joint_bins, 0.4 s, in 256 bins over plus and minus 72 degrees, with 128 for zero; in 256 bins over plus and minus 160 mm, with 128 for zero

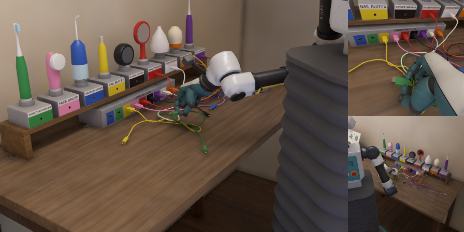R joints -24 18 113 -26 -69 112, 323 -402 51, 46 3 -89, 5 -100 0, 5, tips 18 32 107, 18 60 109, 6 45 63, -10 43 56, -22 42 51. Torso joints 427. Base. Camera 635 757 533, -23 -90 -38, -97 25 -1

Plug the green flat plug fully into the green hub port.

149 125 110 121 102 149 0 128 128 128 128 128 128 128 128 128 128 128 128 128 128 128 128 128 128 128
